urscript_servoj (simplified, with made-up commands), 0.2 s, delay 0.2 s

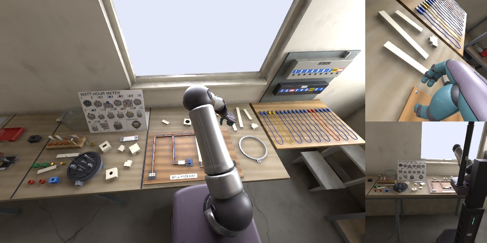R joints -13 63 -38 83 -2 36 86, 586 -200 927, -1 5 -100, 0 -100 -5, 43, tips 15 18 124, 23 76 125, 6 76 125, -10 40 66, -21 39 60. Torso joints 792. Base. Head -4 51. Camera 20 149 1673, 63 -4 -77, -7 -100 0
servoj([-0.2328, 1.1011, -0.6586, 1.4503, -0.0304, 0.6359, 1.5034])
rq_move(141)
set_thumb([0.015, 0.018, 0.124])
set_index([0.023, 0.076, 0.125])
set_middle([0.006, 0.076, 0.125])
set_ring([-0.010, 0.040, 0.066])
set_little([-0.021, 0.039, 0.060])
set_torso([0.792])
set_base([0.000, 0.000, 0.0000])
set_head([-0.0699, 0.8839])

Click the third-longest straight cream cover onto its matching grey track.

servoj([-0.0308, 1.2758, -0.6475, 1.1075, -0.0252, 0.7162, 1.4394])
rq_move(142)
set_base([0.000, 0.000, 0.0005])
